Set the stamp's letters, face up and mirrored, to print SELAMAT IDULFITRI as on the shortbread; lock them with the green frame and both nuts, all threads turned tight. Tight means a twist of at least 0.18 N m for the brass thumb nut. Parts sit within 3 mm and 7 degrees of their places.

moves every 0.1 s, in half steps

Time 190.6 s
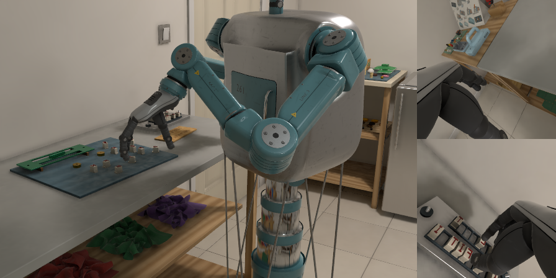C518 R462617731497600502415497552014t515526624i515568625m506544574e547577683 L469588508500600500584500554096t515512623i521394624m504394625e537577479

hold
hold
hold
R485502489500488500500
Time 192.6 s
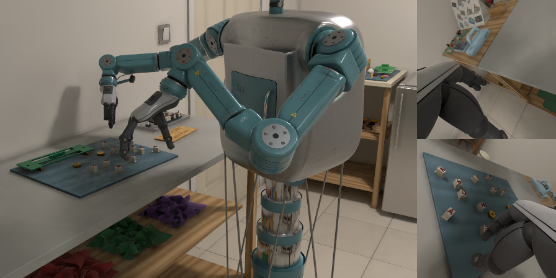C518 R416618667500600499502499400014t515526624i515568625m506544574e480562687 L469588508500600500584500554096t515512623i521394624m504394625e537577479

R487516429500444500500
R491520431500448500500
R493520433500452500500
R493518443501462502500
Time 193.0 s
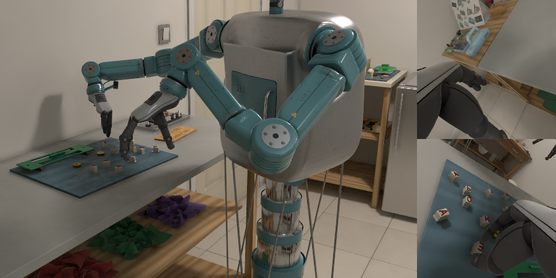C518 R413622651500600500544500410014t515526624i515568625m506544574e469564677 L469588508500600500584500554096t515512623i521394624m504394625e537577479

R495516460501472502500
R497510479500484500500
R499504493
hold
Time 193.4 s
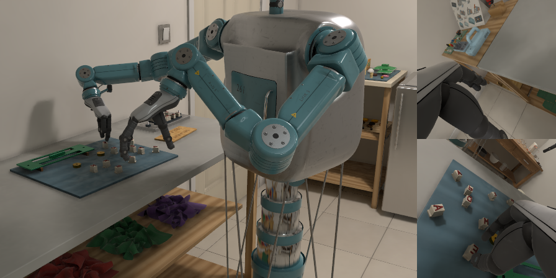C518 R413624647500600500553500415014t515526624i515568625m506544574e465567672 L469588508500600500584500554096t515512623i521394624m504394625e537577479

hold
R500522500t500501500i500498500
R502540499t500503500i500495500
R502532499
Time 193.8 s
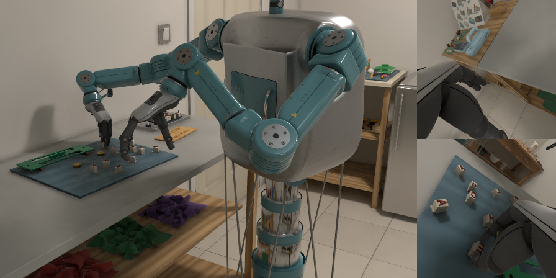C518 R413628647500600500553500415013t515527624i515566625m506544574e465569670 L469588508500600500584500554096t515512623i521394624m504394625e537577479

R500512500t500503501i500495500
Rt500503500i500495500
Rt500503500i500495500
Rt500501500i500498500
Rt500504499i500496499
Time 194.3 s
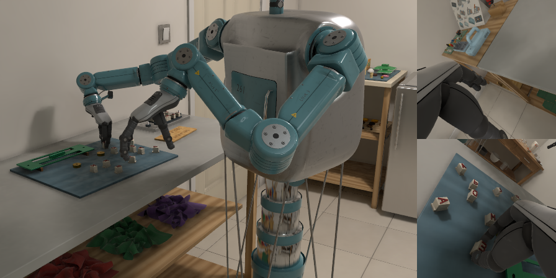C518 R413630647500600500553500415008t515530624i515561626m506544574e465569670 L469588508500600500584500554096t515512623i521394624m504394625e537577479

R500496500t500508498i501492497m500500497
R500472500t501513496i502488496
R500448503498502501500t501513496m500500497
R500450516498510501500t502514496i502488496m500500497
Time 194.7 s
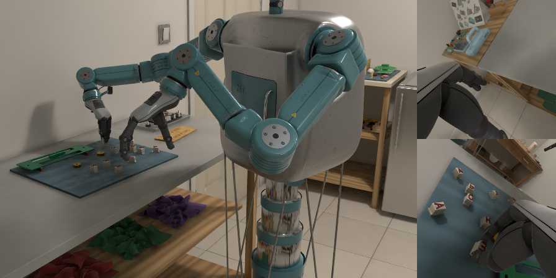C518 R413624647500600500552500415006t515531624i516560625m506544571e466567672 L469588508500600500584500554096t515512623i521394624m504394625e537577479

R502466533501520502500m500500497
R503478553501536502500m500500497
R504484570500548503500
R505490577501554504500m500500497e555480553
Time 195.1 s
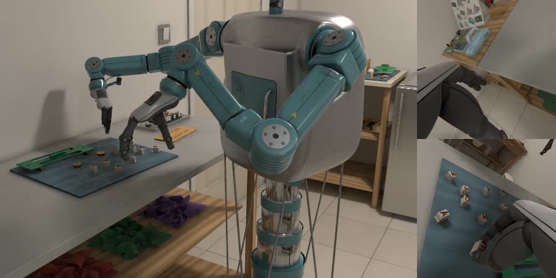C518 R413618658498600500530501404006t515531624i516560625m507544568e473561682 L469588508500600500584500554096t515512623i521394624m504394625e537577479

R507496579504554505500e563500540
R513502586504560505500
R518502595504568505500m500500497
R526500604504576502500
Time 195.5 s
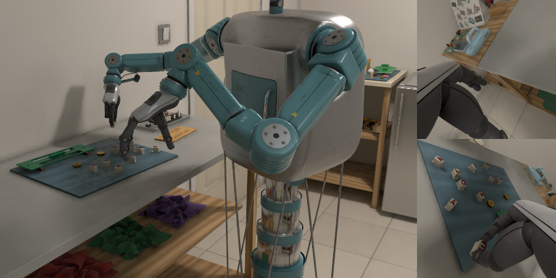C518 R416618676496600504484504401006t515531624i516560625m507544565e487563690 L469588508500600500584500554096t515512623i521394624m504394625e538577479

R530498609504582502500
R535500609507584502500m500501498
R540500608508584501500
R546500603507584499500e582508509
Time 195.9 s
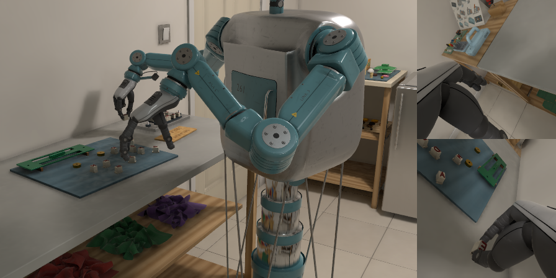C518 R424618700500600510430507429006t515531624i516560625m507545563e506568694 L469588508500600500584500554096t515512623i521394624m504394625e538577479

R550500599506582500500e576504506
R556500597506582498500e572500501
R562500594506584498500
R568502592505584496500
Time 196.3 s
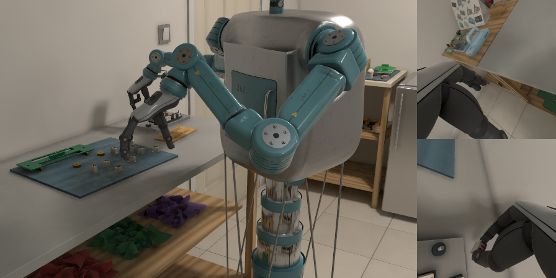C518 R436618721508599512402510484006t515531624i516560625m507545562e521569694 L469588508500600500584500554096t515512623i521394624m504394625e538577479

R574502590505582496500e542522485
R572504581505576496500e533526483
R567508569502568496500
R552512548502550496500
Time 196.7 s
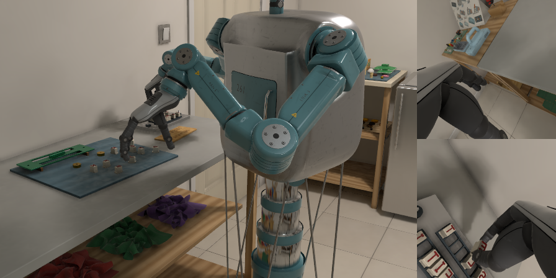C518 R452618739516598507409512540006t515531624i516560625m507545562e529572692 L469588508500600500584500554096t515512623i521394624m504394625e537577479

R534516531500532497500
R516514515500516497500
hold
R499502498
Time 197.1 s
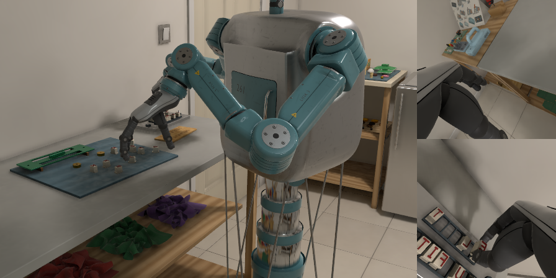C518 R457621743519598504416513553006t515531624i516560625m507545562e530573691 L469588508500600500584500554096t515512623i521394624m504394625e537577479

hold
hold
R498510501501500502500
R498522501
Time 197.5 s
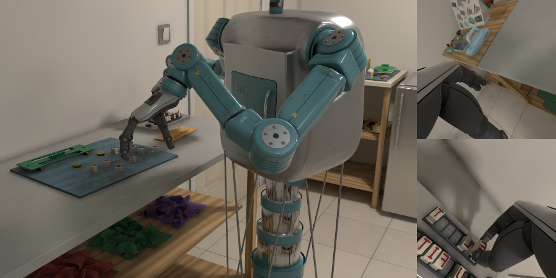C518 R457622743518598505416513553006t515531624i516560625m507545562e530573691 L469588508500600500584500554096t515512623i521394624m504394625e537577479

R500526500501498502500
R503522500
R501516502
R500510500
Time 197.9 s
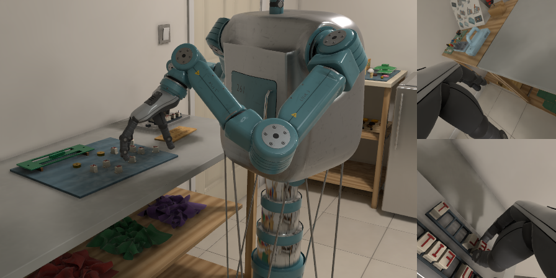C518 R457626743518598506416512552006t515531624i516560625m507545562e530575690 L469588508500600500584500554096t515512623i521394624m504394625e537577479

R492504499
R486502499
R490502501498500507500
R501504502496500517500
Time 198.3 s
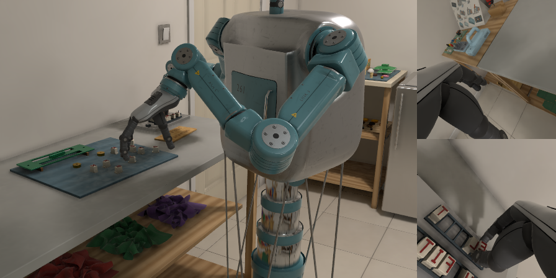C518 R456627743514599505415510552006t515531624i516559625m507545562e529576690 L469588508500600500584500554096t515512623i521394624m504394625e537577479

R510506502494500524500
R514506504494500526500
R511506504496500520500
hold
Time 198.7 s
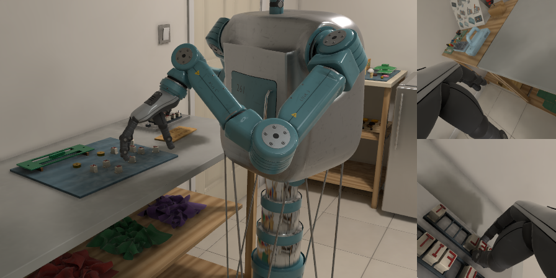C518 R457628744499600501415499552006t515531624i516560625m507545562e533579686 L469588508500600500584500554096t515512623i521394624m504394625e537577479

R500500500498500501500
hold
Rt501511497i502490497
Rt501505499i501496499
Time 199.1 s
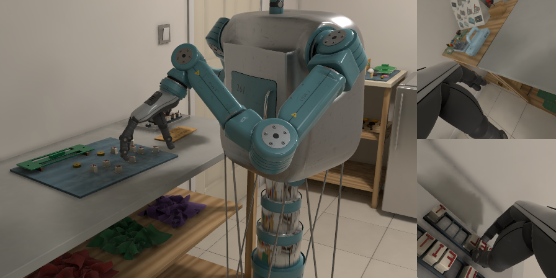C518 R457628744499600501415499552006t515531624i516560625m507545562e533579686 L469588508500600500584500554096t515512623i521394624m504394625e537577479

Rt500499500i500501500
hold
R500500500t500498500i499501500
Rt500498500i499502500
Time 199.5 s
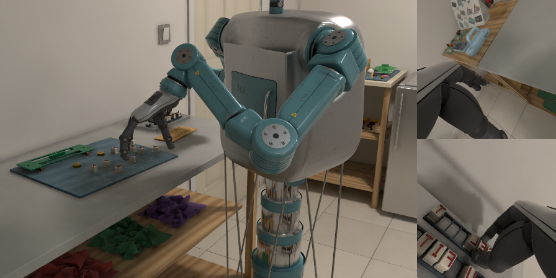C518 R457628744499600501415499552009t515529624i516562626m507545562e533579686 L469588508500600500584500554096t515512623i521394624m504394625e537577479

R500498500t500495500i499505500m500500501
R500480500i500506500m500500502
R502458499t500498500m500499507
R498454488500492500500m500497507
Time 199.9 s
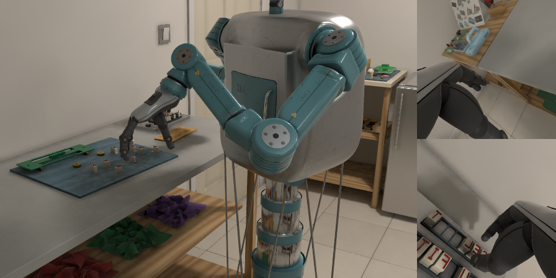C518 R457622743499600501414499552016t515525624i515568626m507544567e534578687 L469588508500600500584500554096t515512623i521394624m504394625e537577479

R494466474500482500500
R487476448500464500500m500499504
R482484423500446500500
R476492405499432498500
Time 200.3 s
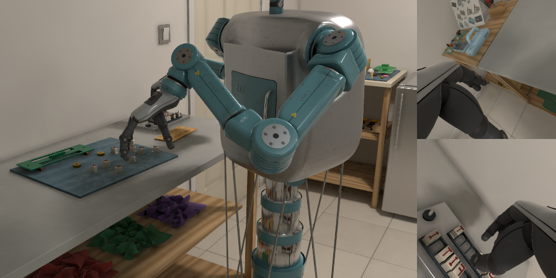C518 R454617731499600501403499523015t515525624i515568626m507542572e537576687 L469588508500600500584500554096t515512623i521394624m504394625e537577479

R473498391499424498500m499500502
R469500384500418500500m499501502
R471502383498416501500
R471502383497418500500
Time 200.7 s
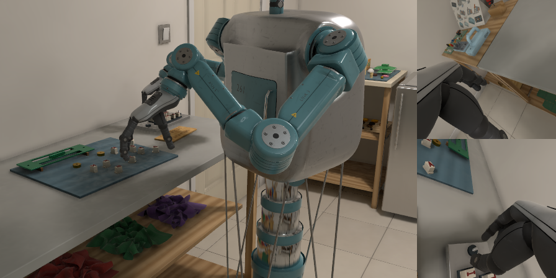C518 R448617706499600501407499464015t515525624i515568626m506543573e535575688 L469588508500600500584500554096t515512623i521394624m504394625e537577479

R471500383499418498500m500501501
R471500383499416498500
R471502383499418498500
R469504384500418500500
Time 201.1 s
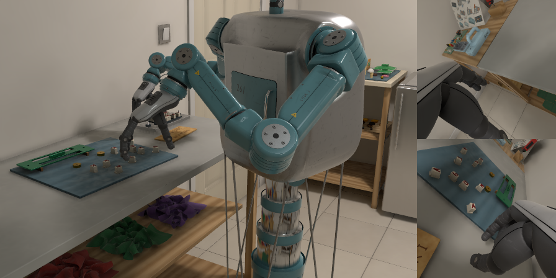C518 R442618684500600501438500421016t515525624i515568626m506544574e524574691 L469588508500600500584500554096t515512623i521394624m504394625e537577479

R469510384500418500500
R473516394499426498500
R477522409499436498500
R483524433500452500500
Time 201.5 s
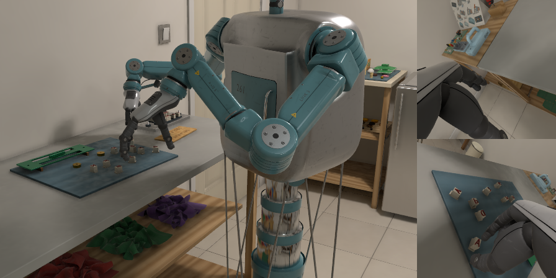C518 R437621661500600501490501401016t515525624i515568626m506544574e506573692 L469588508500600500584500554096t515512623i521394624m504394625e537577479

R491522458500470500500
R496512480498486501500
R499504493
hold
R500500500500500500500
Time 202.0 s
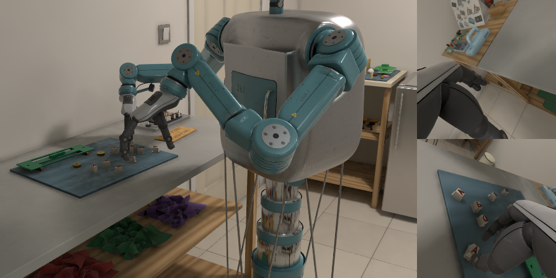C518 R435624655499600500504500400016t515525624i515568626m506544574e500572690 L469588508500600500584500554096t515512623i521394624m504394625e537577479

Rt500502500i500497500
R499516498499500498500t500505500i500494500
R499534498
R499532498499500498500t500504500i500494500
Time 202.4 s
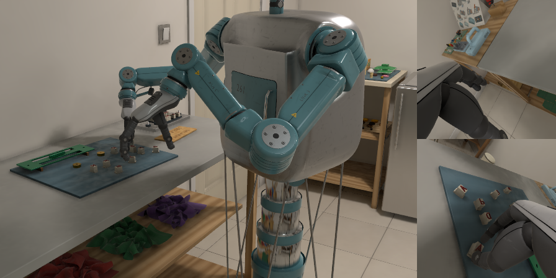C518 R435627655500600500504500400010t515529624i515564626m506544574e499573690 L469588508500600500584500554096t515512623i521394624m504394625e537577479

R500516500t500504500i500494500
Rt500504500i501494500
Rt500502499i500496498
R500502500t501506498i501493497m500500498
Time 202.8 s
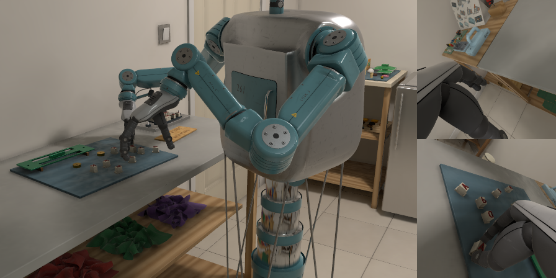C518 R435629655500600500504500400007t515530625i516561626m506544574e499574689 L469588508500600500584500554096t515512623i521394624m504394625e537577479

Rt501509497i501491496m500500497
R500498500t501510497
R500476500t501513496i502489496m500500497
R500450500m500500497
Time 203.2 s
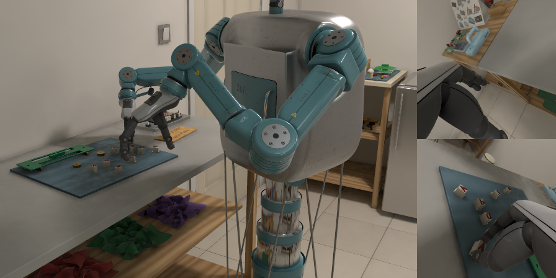C518 R435626655500600500504500400006t515531624i516560625m506544571e499573690 L469588508500600500584500554096t515512623i521394624m504394625e537577479

R502448512501508502500i502488496m500500497
R506462526501520502500m500500497
R510476549503538503500e552498511
R514482569505554503500m500500497
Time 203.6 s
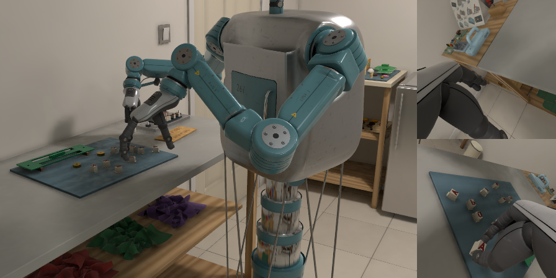C518 R437618663499600502484501401006t515531624i516560625m506544568e506572692 L469588508500600500584500554096t515512623i521394624m504394625e537577479

R519490587505566503500
R519498597507576505500m500500497
R520500601508580503500
R520500604510580502500m500500497
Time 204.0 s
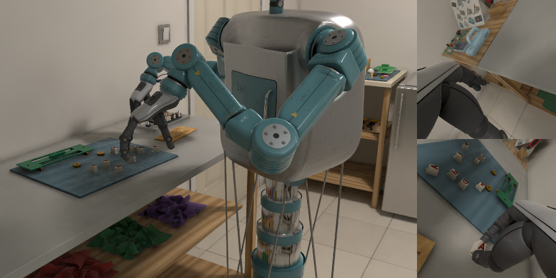C518 R441617684499600508433505426006t515531624i516560625m506544565e523575691 L469588508500600500584500554096t515512623i521394624m504394625e538577479

R520500604511580501500
R519500602510580499500
R518500601510580499500
R519502602509580498500
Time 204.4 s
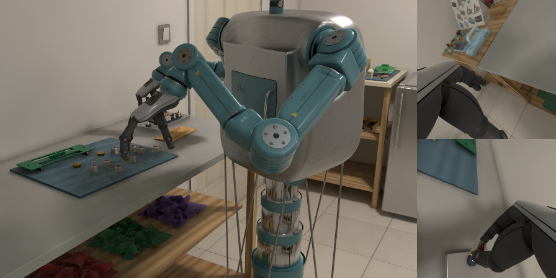C518 R445617704505599513405508470006t515531624i516560625m506544563e533575689 L469588508500600500584500554096t515512623i521394624m504394625e538577479

R517502604509580495500
R517502604509580495500
R515502595509574495500
R513506583506566495500
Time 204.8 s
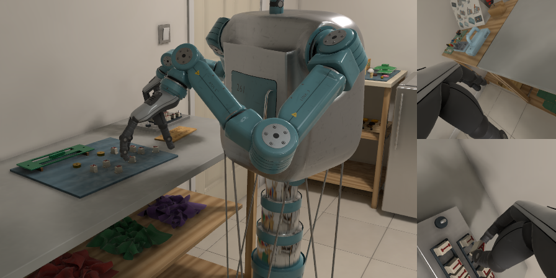C518 R450618728517598512407512534006t515531624i516560625m506544563e532576689 L469588508500600500584500554096t515512623i521394624m504394625e538577479

R508512562503548495500
R505518540503532495500
R501514520503516497500
hold
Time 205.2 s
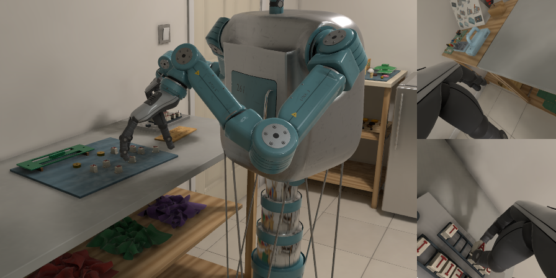C518 R451620736521597509416513553006t515531624i516560625m506544563e527576690 L469588508500600500584500554096t515512623i521394624m504394625e538577479

hold
hold
hold
R503516500
R507528502
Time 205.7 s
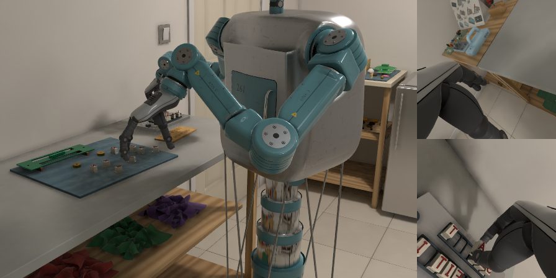C518 R451621736521597510416513552006t515531624i516560625m506544563e527577689 L469588508500600500584500554096t515512623i521394624m504394625e538577479

R507530502
R504522502
R502514499
R499508498500502500500
